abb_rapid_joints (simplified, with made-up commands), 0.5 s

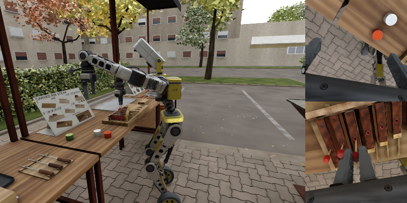R joints 91 16 -84 105 -89 96 109, 366 2 153, 2 -1 -100, -33 -94 0, 11. L joints 120 58 -97 70 -81 113 -166, 464 419 322, 0 0 -100, 0 -100 0, 110. Torso joints 394. Base. Camera 152 1340 518, -4 -97 -26, -100 4 -1
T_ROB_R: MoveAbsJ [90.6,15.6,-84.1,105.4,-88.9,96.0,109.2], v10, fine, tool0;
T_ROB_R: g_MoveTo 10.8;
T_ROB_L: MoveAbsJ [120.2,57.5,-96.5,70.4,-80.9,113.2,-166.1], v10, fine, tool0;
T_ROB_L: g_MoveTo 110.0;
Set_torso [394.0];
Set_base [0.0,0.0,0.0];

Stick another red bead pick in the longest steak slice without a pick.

T_ROB_R: MoveAbsJ [88.2,15.6,-86.6,106.3,-92.6,93.6,109.9], v60, fine, tool0;
T_ROB_R: g_MoveTo 7.5;
